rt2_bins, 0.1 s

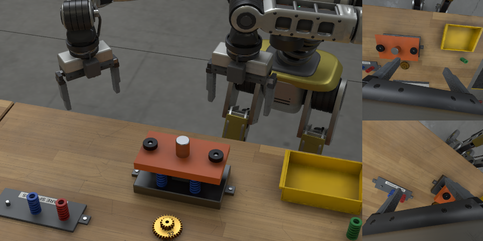R 465 -344 204, -1 3 -100, -80 60 2, 110. L 438 -1 270, 0 0 -100, 0 100 0, 110. Base. Camera 1308 252 972, -70 -31 -64, -40 92 -1

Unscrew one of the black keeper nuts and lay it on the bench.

0 129 129 129 126 128 127 0 128 128 128 128 128 128 0 128 128 128
